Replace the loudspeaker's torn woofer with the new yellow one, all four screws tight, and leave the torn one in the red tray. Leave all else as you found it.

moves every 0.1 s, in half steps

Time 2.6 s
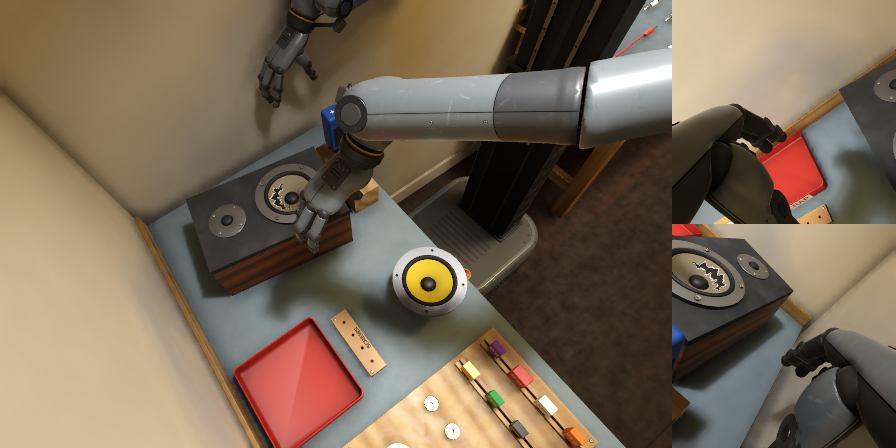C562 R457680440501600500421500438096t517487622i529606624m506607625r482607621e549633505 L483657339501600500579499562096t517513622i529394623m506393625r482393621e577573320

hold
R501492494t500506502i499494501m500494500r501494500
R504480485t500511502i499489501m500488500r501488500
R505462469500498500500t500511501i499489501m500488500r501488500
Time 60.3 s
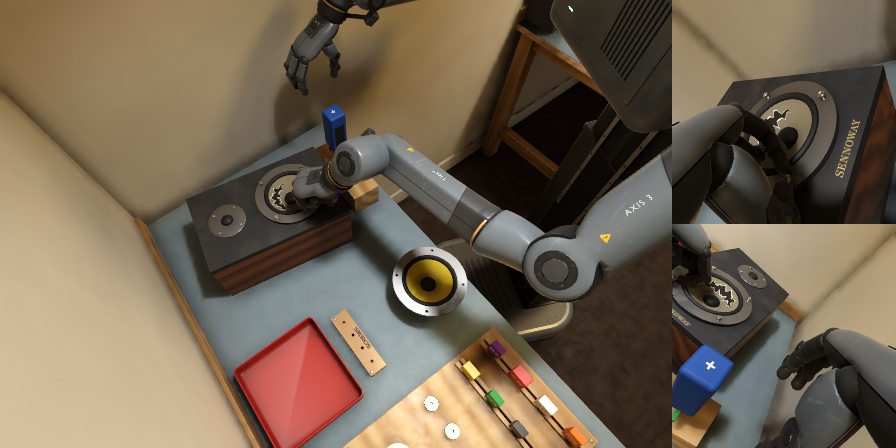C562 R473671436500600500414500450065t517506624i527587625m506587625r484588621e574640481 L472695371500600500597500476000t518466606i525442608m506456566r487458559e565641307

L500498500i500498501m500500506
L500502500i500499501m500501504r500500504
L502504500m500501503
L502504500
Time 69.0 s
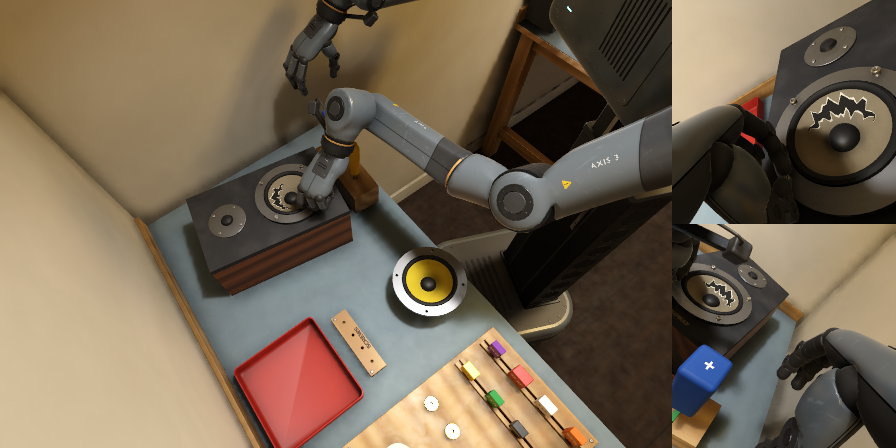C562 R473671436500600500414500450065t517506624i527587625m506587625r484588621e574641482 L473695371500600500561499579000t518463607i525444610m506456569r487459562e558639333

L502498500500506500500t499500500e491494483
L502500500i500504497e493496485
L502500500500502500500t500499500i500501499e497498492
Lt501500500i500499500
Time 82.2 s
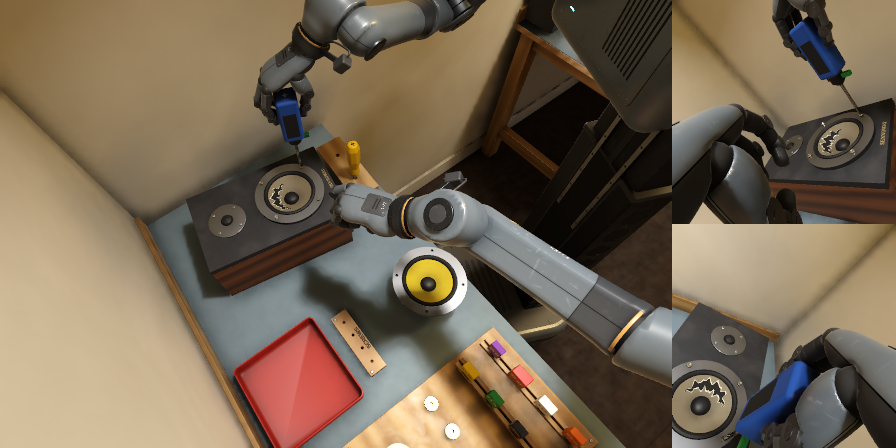C562 R463651392499600499401499484036t517522623i526574625m506575624r486568621e545643453 L492665342469594517585535460011t518473608i526435609m506456574r487459567e589613262

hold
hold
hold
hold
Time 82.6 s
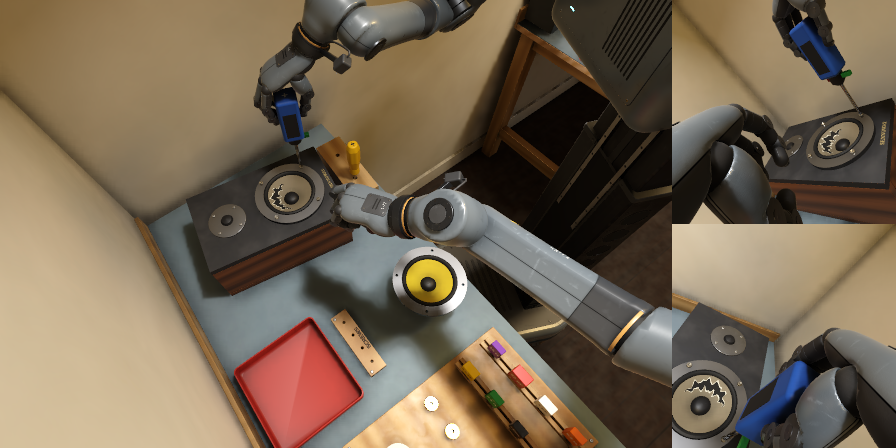C562 R463651392499600499401499484036t517522623i526574625m506575624r486568621e545643453 L492665342469594517585535460011t518473608i526435609m506456574r487459567e589613262

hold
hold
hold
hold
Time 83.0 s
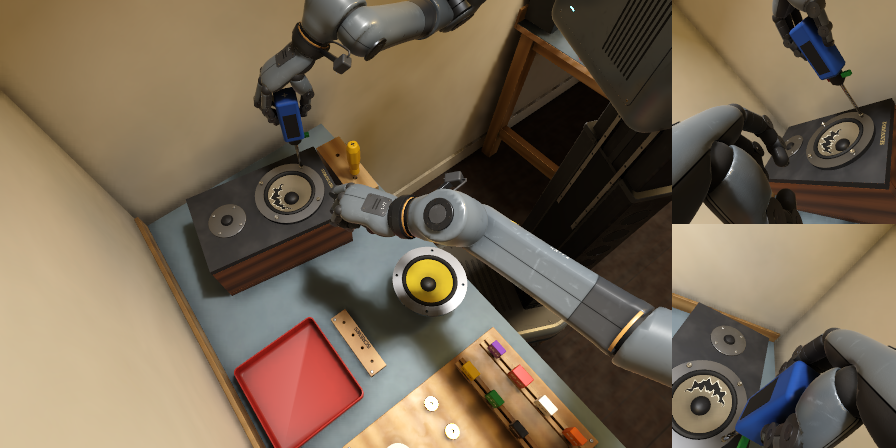C562 R463651392499600499401499484036t517522623i526574625m506575624r486568621e545643453 L492665342469594517585535460011t517473608i526435609m506456574r487459567e589613262

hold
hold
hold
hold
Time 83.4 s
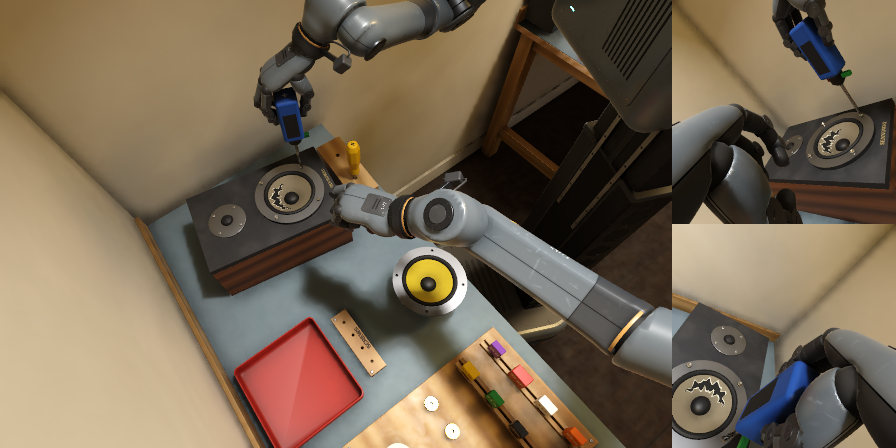C562 R463651392499600499401499484036t517522623i526574625m506575624r486568621e545643453 L492665342469594517585535460011t517473608i526435609m506456574r487459567e589613262

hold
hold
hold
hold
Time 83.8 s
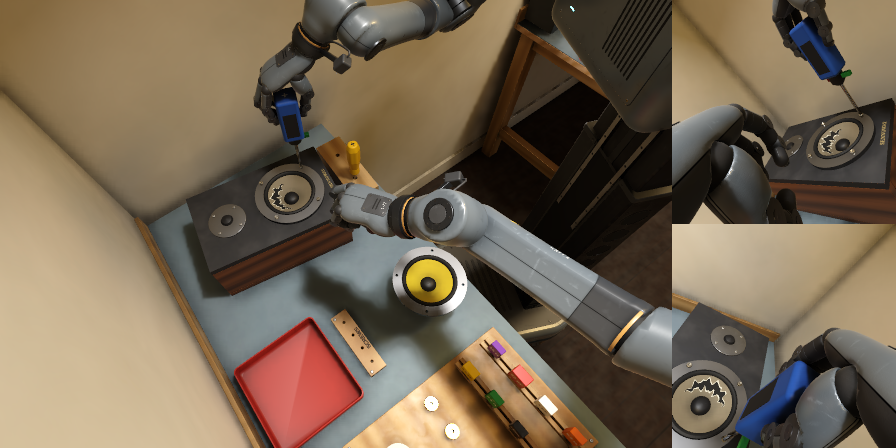C562 R463651392499600499401499484036t517522623i526574625m506575624r486568621e545643453 L492665342469594517585535460011t518473608i526435609m506456574r487459567e589613262

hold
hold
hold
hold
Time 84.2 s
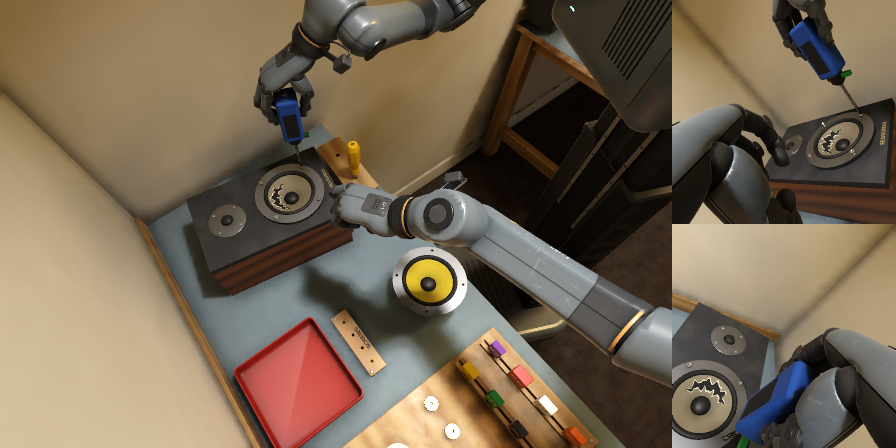C562 R463651392499600499401499484036t517522623i526574625m506575624r486568621e545643453 L492665342469594517585535460011t517473608i526435609m506456574r487459567e589613262

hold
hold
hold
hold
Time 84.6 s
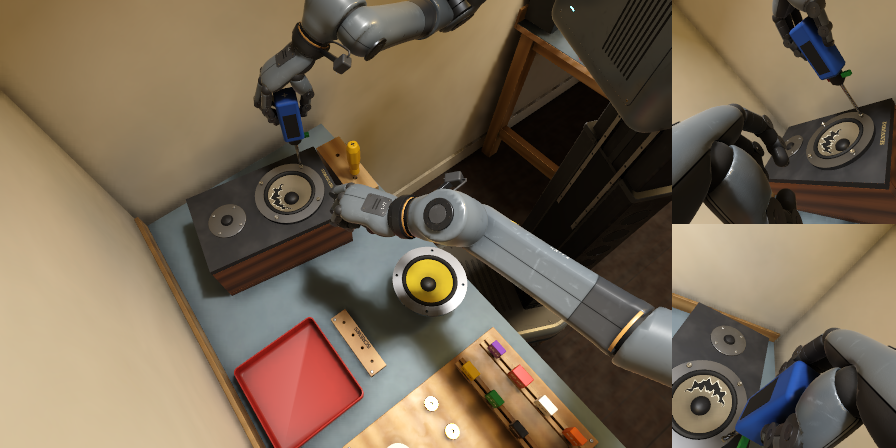C562 R463651392499600499401499484036t517522623i526574625m506575624r486568621e545643453 L492665342469594517585535460011t518473608i526435609m506456574r487459567e589613262

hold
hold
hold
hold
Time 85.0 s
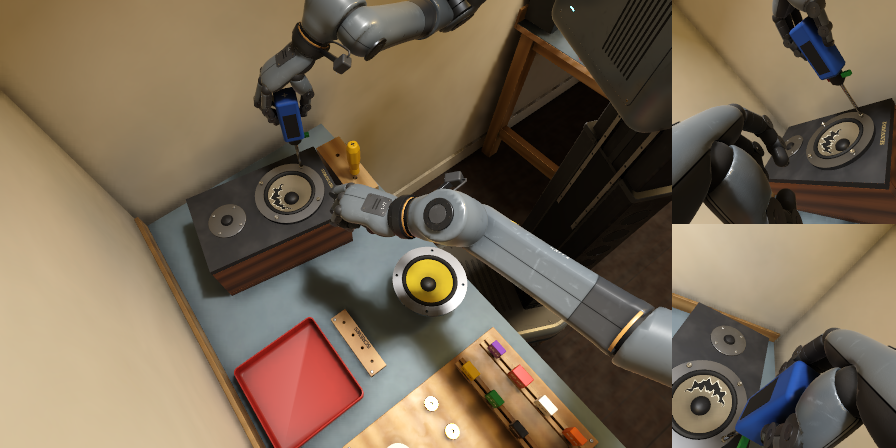C562 R463651392499600499401499484036t517522623i526574625m506575624r486568621e545643453 L492665342469594517585535460011t518473608i526435609m506456574r487459567e589613262

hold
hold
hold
R500512502
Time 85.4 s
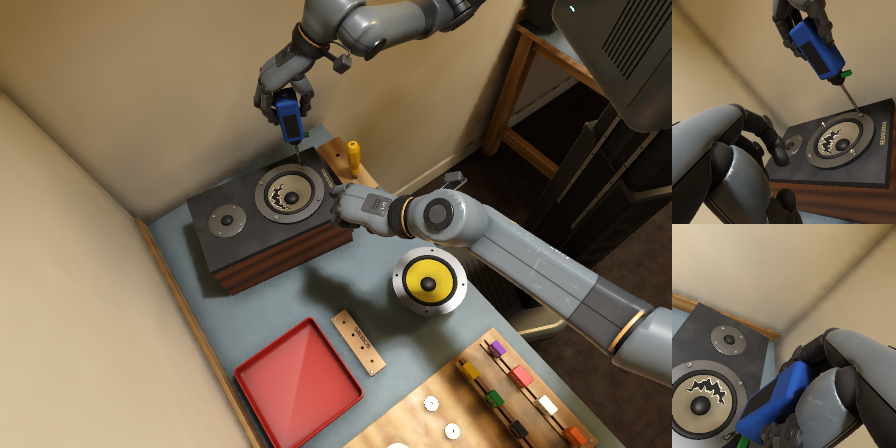C562 R463651392499600499401499484036t517522623i526574625m506575624r486568621e545643453 L492665342469594517585535460011t518473608i526435609m506456574r487459567e589613262

R500508502
R498498502
R500486500
R506478487
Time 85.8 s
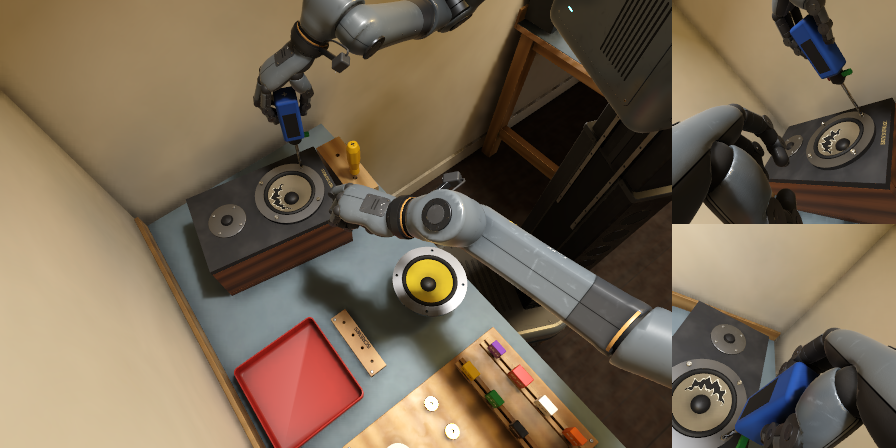C562 R463650392500600500401500484036t517522623i526574625m506575624r486568621e544643453 L491666342469594517585535460011t518473608i526435609m506456574r487459567e589613262

R515476469
R526484451
R534492435
R533498431
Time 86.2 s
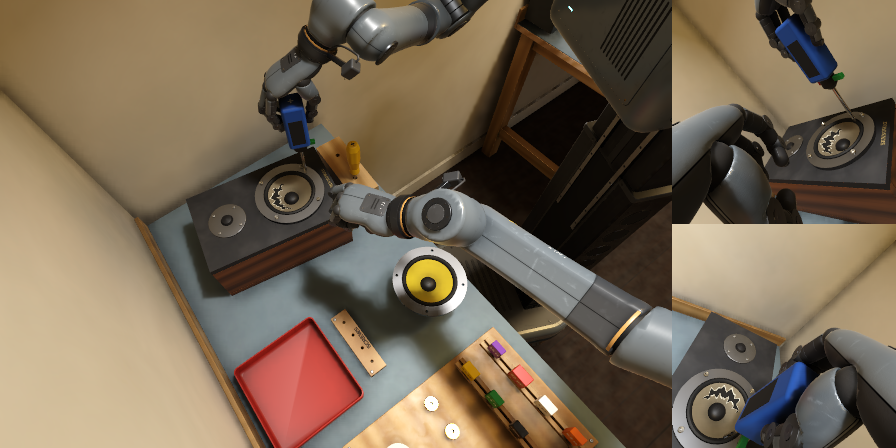C562 R467647384500600500401500484036t517522623i526574625m506575624r486568621e542643447 L491666342469594517585535460011t518473608i526435609m506456574r487459567e589613262

R531498434
R525498447
R518498464
R509498484
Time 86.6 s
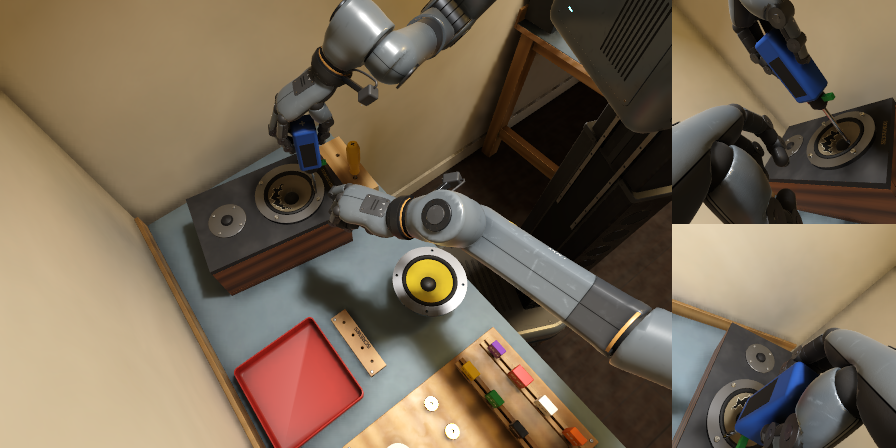C562 R473647371500600500401500484036t517522623i526574625m506575624r486568621e541643440 L491666342469594517585535460011t518473608i526435609m506456574r487459567e589613262

R503498495
hold
hold
R502502502
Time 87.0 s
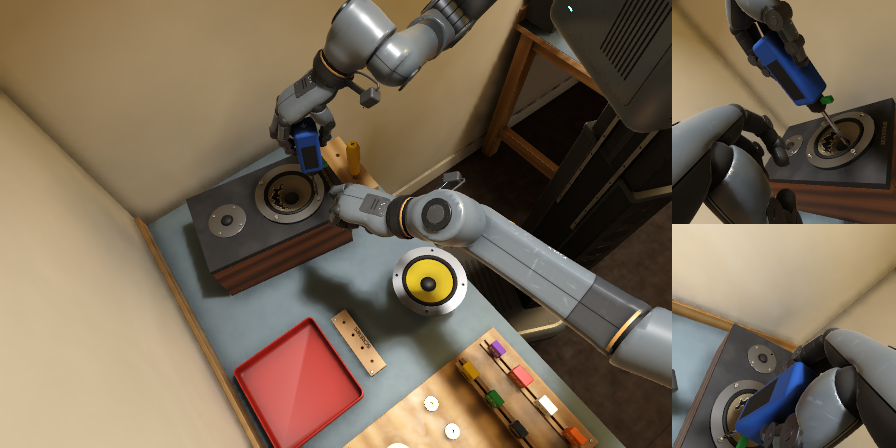C562 R473647370500600500401500484036t517522623i526574625m506575624r486568621e541643440 L491666342469594517585535460011t517473608i526435609m506456574r487459567e589613262

R502508502
R502514502
R502518502
R502518502
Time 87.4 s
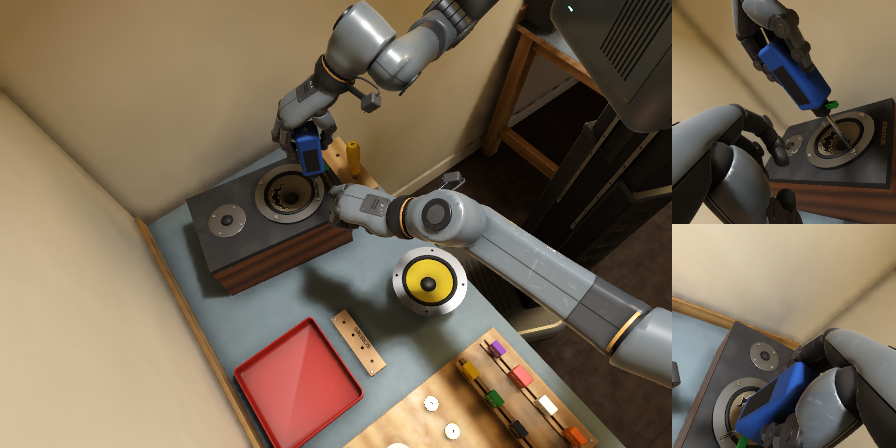C562 R474650370500600500401500484036t517522623i526574625m506575624r486568621e542644441 L491666342469594517585535460011t518473608i526435609m506456574r487459567e589613262

R500514500
R502512502
R500512502
hold
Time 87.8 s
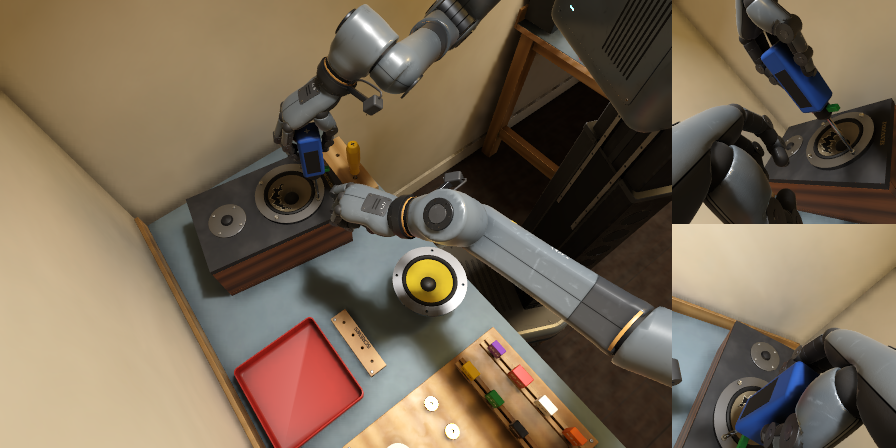C562 R474651370499600499401499484036t517522623i526574625m506575624r486568621e543644441 L492665342469594517585535460011t518473608i526435609m506456574r487459567e589613262

hold
hold
hold
hold
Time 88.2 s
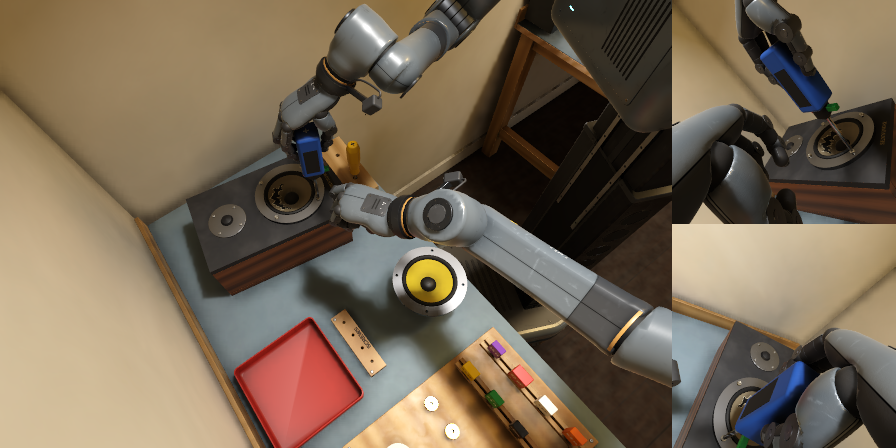C562 R474651370499600499401499484036t517522623i526574625m506575624r486568621e543644441 L491666342469594517585535460011t518473608i526435609m506456574r487459567e589613262

hold
hold
hold
R500510502
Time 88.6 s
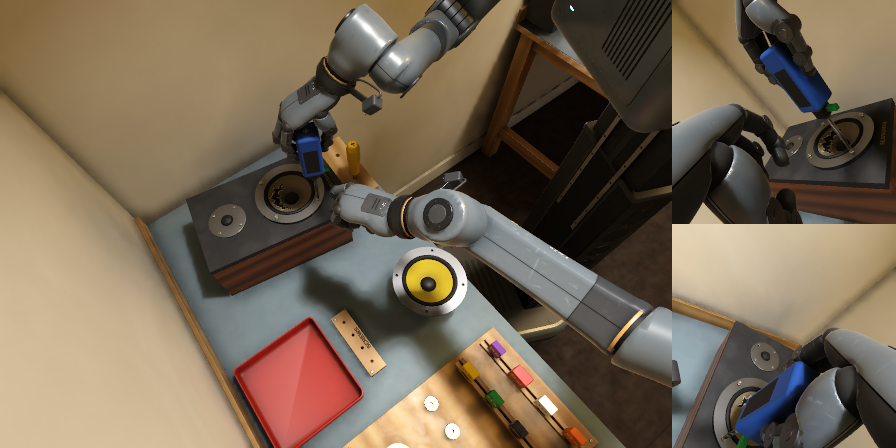C562 R474651370499600499401499484036t517522623i526574625m506575624r486568621e543644441 L491666342469594517585535460011t518473608i526435609m506456574r487459567e589613262

R500506502
R500496500
R500484500
R500476500
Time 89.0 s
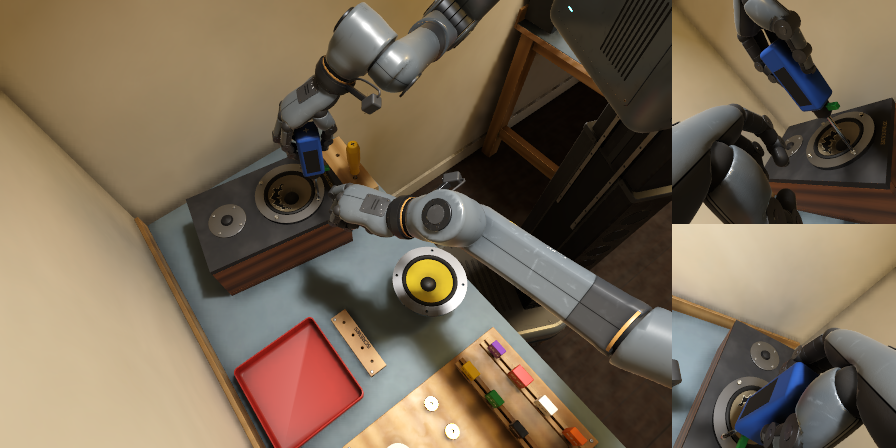C562 R474650370500600500401500484036t517522623i526574625m506575624r486568621e542644441 L491666342469594517585535460011t517473608i526435609m506456574r487459567e589613262

R500476500
R502484500
hold
hold
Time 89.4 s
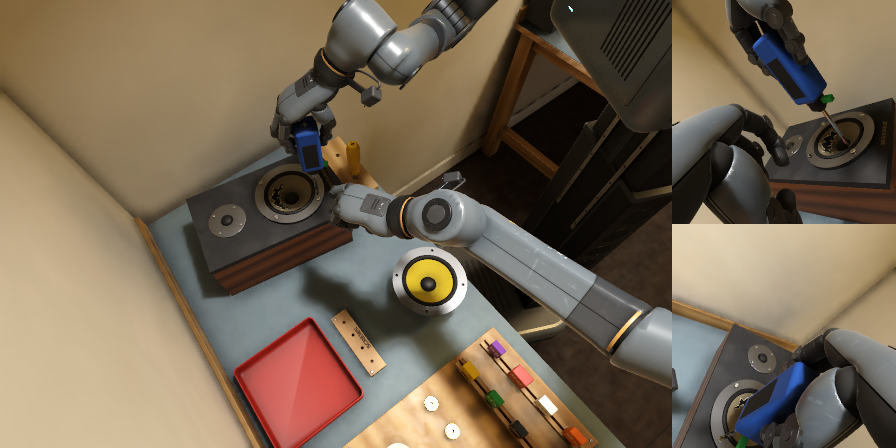C562 R474646370500600500401500484036t517522623i526574625m506575624r486568621e541643440 L491666342469594517585535460011t518473608i526435609m506456574r487459567e589613262

hold
R502494510500498500500
R506490521500496500500
R510488545500490500500e509502539
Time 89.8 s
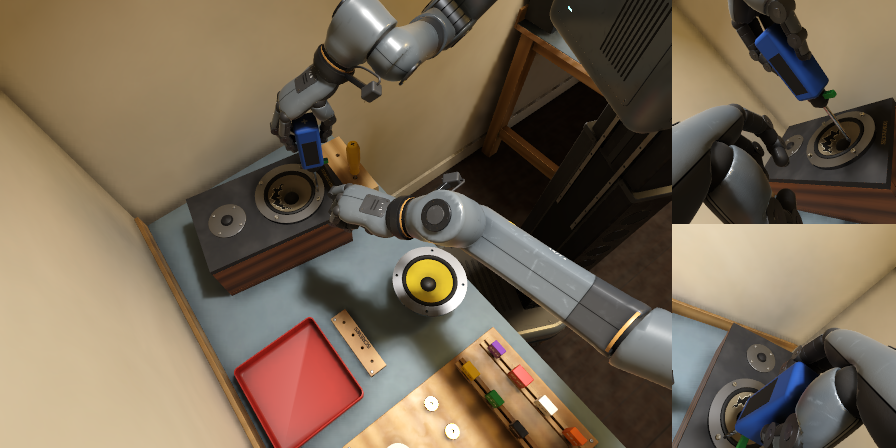C562 R474646372500600500401500483036t517522623i526574625m506575624r486568621e542643441 L491666342469594517585535460011t517473608i526435609m506456574r487459567e589613262

R511490567500486500500e518504560
R515494585500482500500
R516502593500480500500
R516518591500480500500
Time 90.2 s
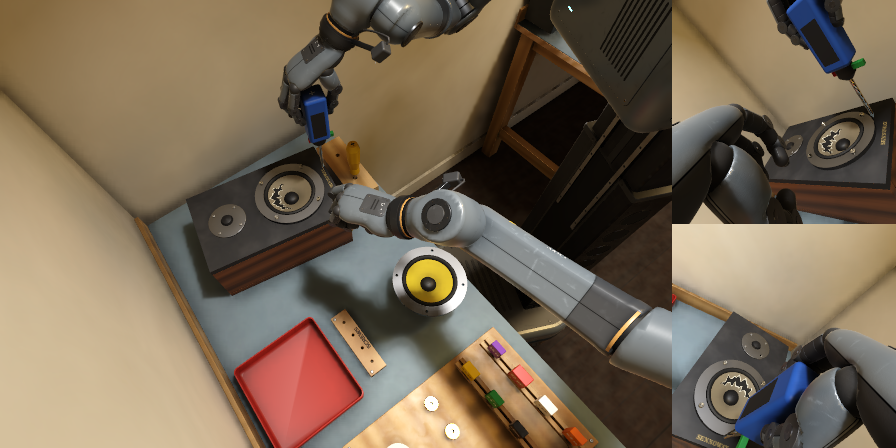C562 R477645389500600500405500470036t517522623i526574625m506575624r486568621e549645456 L491666342469594517585535460011t517473608i526435609m506456574r487459567e589613262

R516534584500482500500
R515550577502484500500
R514558571502486500500
R512562569500486500500
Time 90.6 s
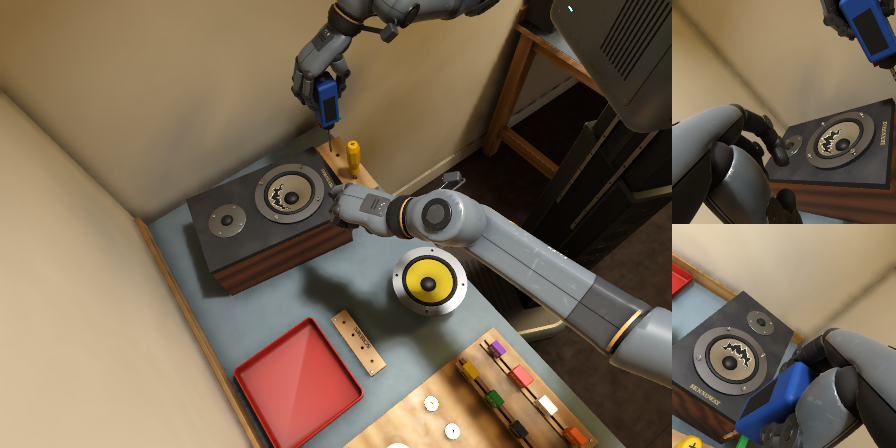C562 R480656406500600500409500458036t517522623i526574625m506575624r486568621e564645470 L491666342469594517585535460011t518473608i526435609m506456574r487459567e589613262

R511562565500486500500
R509556553500490500500
R508544535500494500500
R505530517500496500500
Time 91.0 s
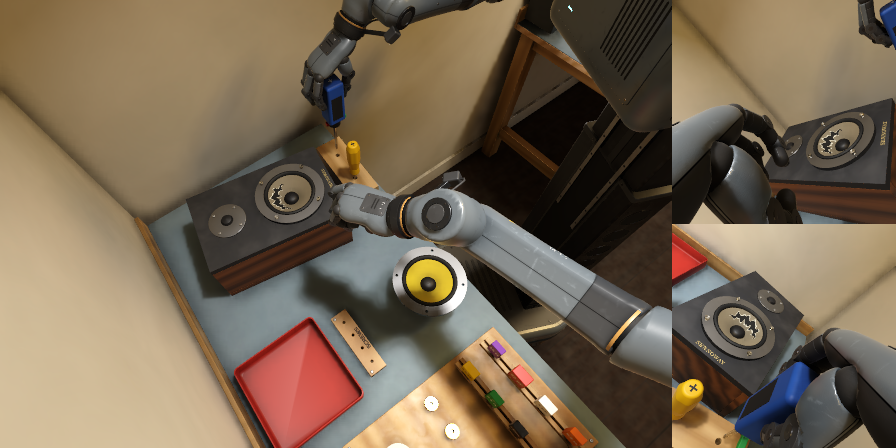C562 R482668418500600500413500450036t517522623i526574625m506575624r486568621e575644477 L491666342469594517585535460011t518473608i526435609m506456574r487459567e589613262

R501516504
R500506500502500500500
hold
hold
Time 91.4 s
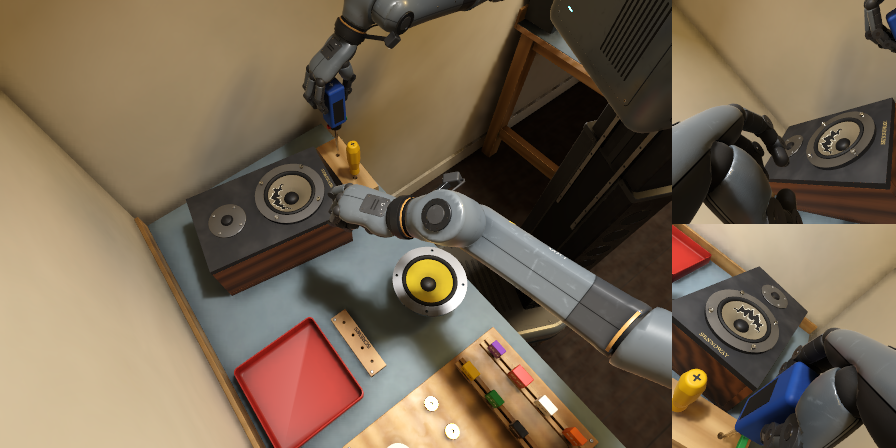C562 R482671419500600500414500450036t517522623i526574625m506575624r486568621e576644477 L491666342469594517585535460011t517473608i526435609m506456574r487459567e589613262

hold
hold
hold
R502496498
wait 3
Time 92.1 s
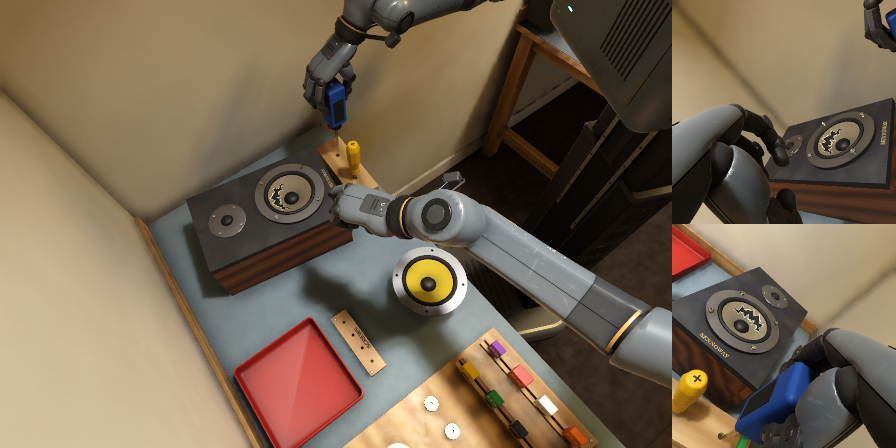C562 R482670418500600500414500450036t517522623i526574625m506575624r486568621e576644477 L491666342469594517585535460011t517473608i526435609m506456574r487459567e589613262

R500500498
R499504496
R501512494
R501520496
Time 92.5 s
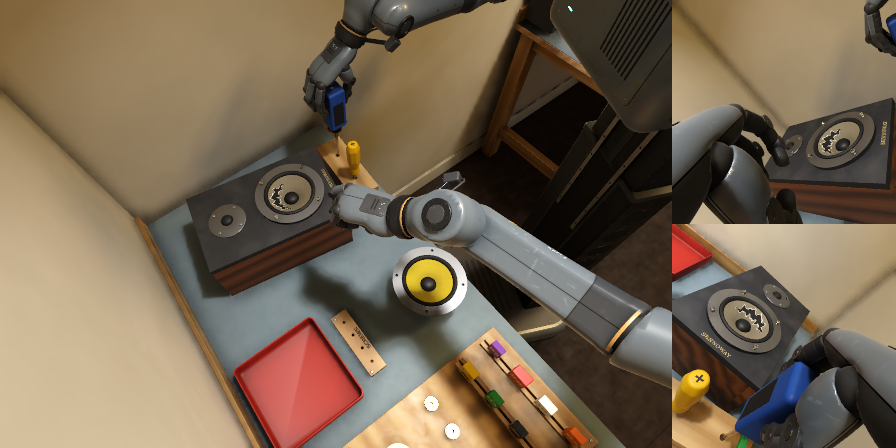C562 R482673418500600500414500450036t517522623i526574625m506575624r486568621e576644477 L491666342469594517585535460011t518473608i526435609m506456574r487459567e589613262

R500530498
R500538500
R502544500
R505556503500500498500
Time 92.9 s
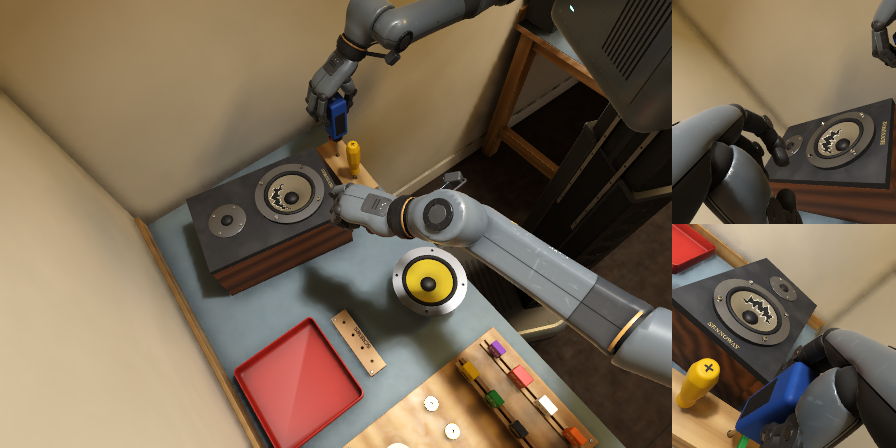C562 R483681417500600500414500450036t517522623i526574625m506575624r486568621e578645475 L491666342469594517585535460011t518473608i526435609m506456574r487459567e589613262

R498550502t503531490i498478494m500490498
R500536500
R502522500
R504510499t503524493i499484496m500492498
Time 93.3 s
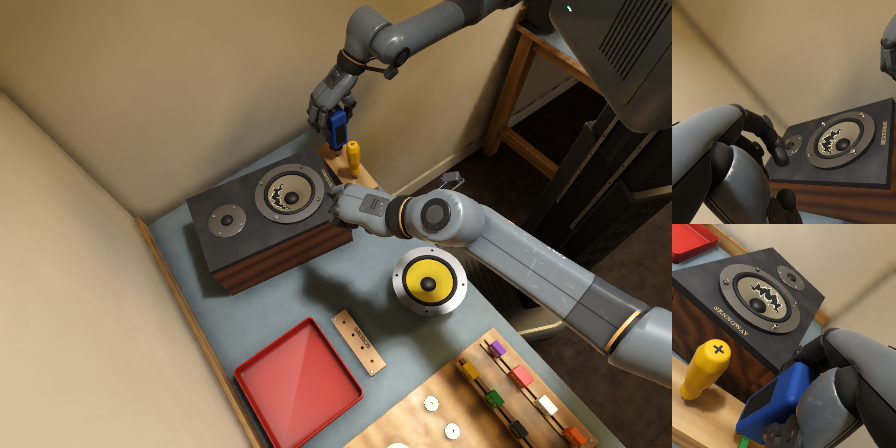C562 R482689417500600500414500450036t516522623i526574625m506576625r486568621e580646474 L491666342469594517585535460011t518473608i526435609m506456574r487459567e589613262

Rt501508498i500494499m500497499
R502500500t501499500i500501500m500501500r500501500
Rt501498500i500501500r500502500
Rt501498500i500502500m500502500r500503500
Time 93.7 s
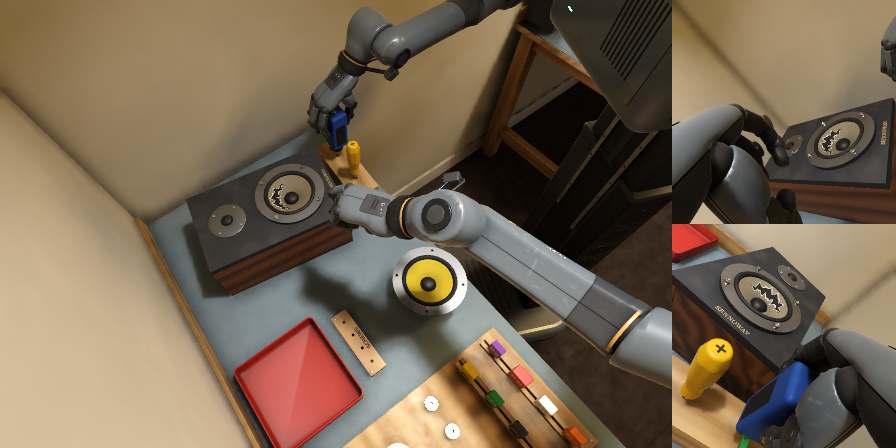C562 R482689417500600500414500450041t516520623i526576625m506578625r485569621e580646474 L491666342469594517585535460011t518473608i526435609m506456574r487459567e589613262

Rt500498500i500502500m500502500r500503500
Rt500493500i500505500m500505500r499507500
Rt500488501i501510500m500510500r499512500
Rt500488501i501510500m500511500r499513500
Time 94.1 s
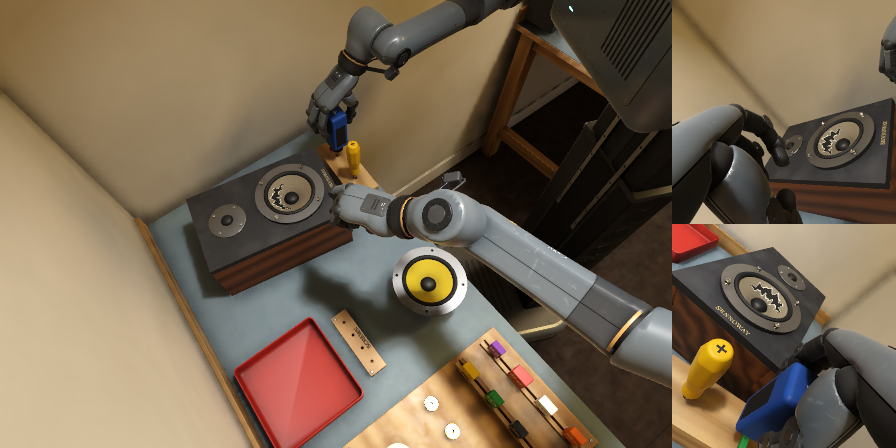C562 R482689417500600500414500450056t516512624i527583625m506585625r485578621e580646474 L491666342469594517585535460011t518473608i526435609m506456574r487459567e589613262

Rt500492500i501506500m500506500r499512500
Rm500501500
Rm500498500
hold
hold
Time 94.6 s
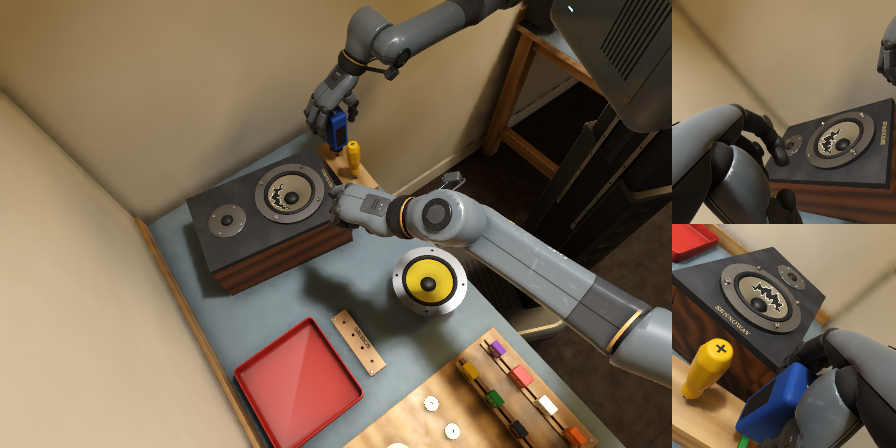C562 R482689417500600500414500450064t516507623i527587625m506588625r484588621e580646474 L491666342469594517585535460011t518473608i526435609m506456574r487459567e589613262

R500490500 L492508512499496496500t500498500i500502500
R500476500 L482518525497492492500t500497499i500503499
R498458502 L467530544496486487500t500498500i500502500
R498444502 L456542560494478479500i500502499
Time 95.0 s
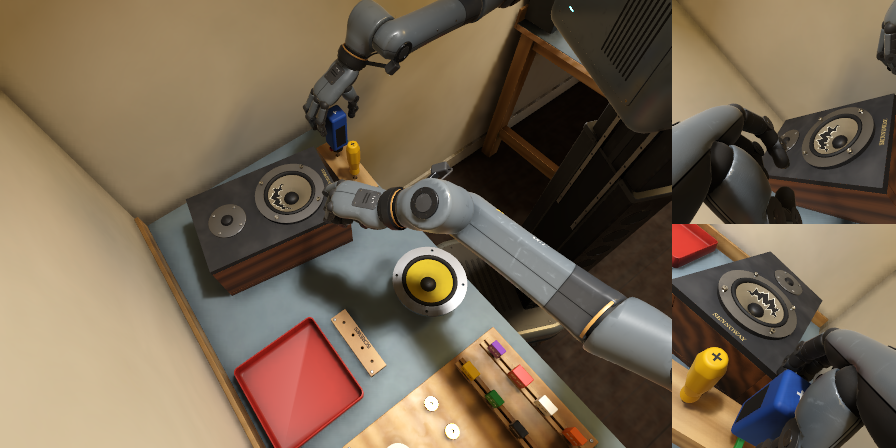C562 R482684417500600500414500450064t516506623i527587625m506587625r484588621e579646475 L487670347474596514589529465008t518471607i525437609m506456574r487459567e582618267

R497438509496500499500 L449548572492476475500t500496499i499504498m500500498r500500498
R495440519491502497500 L448550574490476475500t500498500i500502500m500500501r500501500e403536588
R492452536485504496500 L452550573490474475500t500499499i500502499m500500499e411526594
R488464551479504497500 L455548569492476477500t500501501i500499502m500500501r500500501
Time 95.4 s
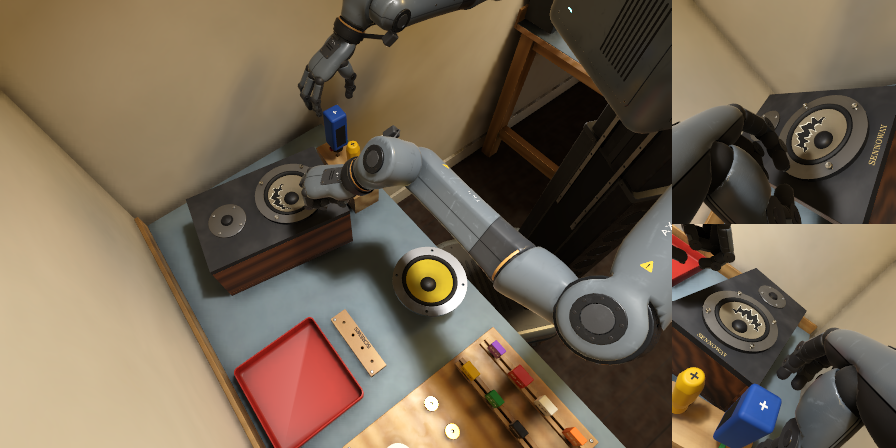C562 R481671421501600494413498451064t516506623i527587625m506587625r484588621e578643479 L477681363491600504598509481004t518469607i525439608m506456574r487460566e562626286

R488476559475506496500e520492513 L466546550495482485500t500499500i500501500
R490482559475506496500 L479542532496488490500t501496499i500504499m500500498r500499498
R491488542481504497500 L490532514t500500501i500499500m500500501r500500501
R496492523489502498500 L496520503t499501501i500498501r500500501
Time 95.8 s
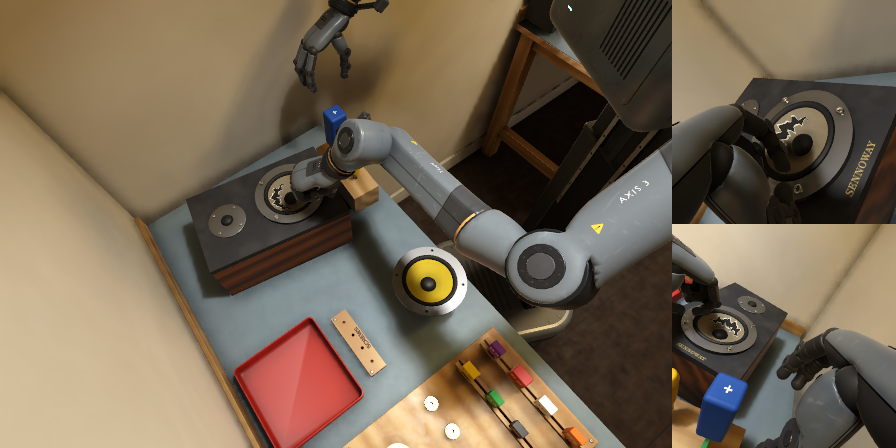C562 R479667433503597477411492455064t516506623i527587625m506587625r484588621e582642481 L472690371500600500600500490001t518467607i525441608m506456573r487459566e555629299

R497496509496502499500 L501510496500500500500t499502501
hold
R500500500
hold
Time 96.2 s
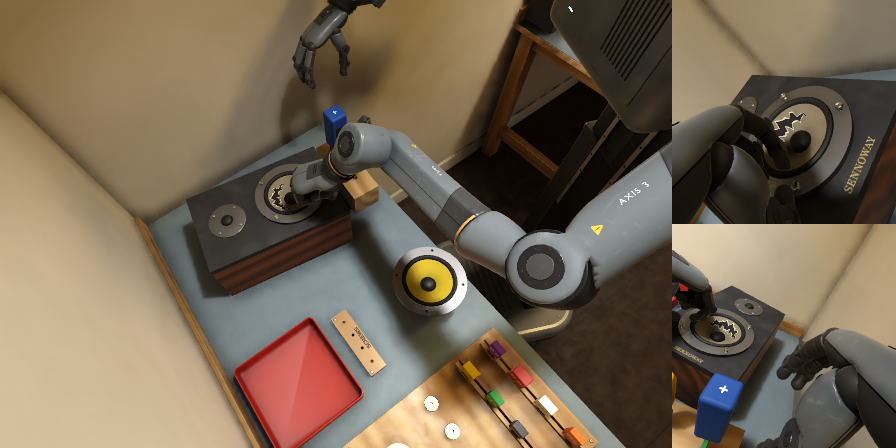C562 R479667434503597475411491456064t516506623i527587625m506587625r484588621e582642481 L472691370500600500600500490005t517469608i525438609m506456575r487460567e555629299

hold
hold
R500500500
R500502500
hold
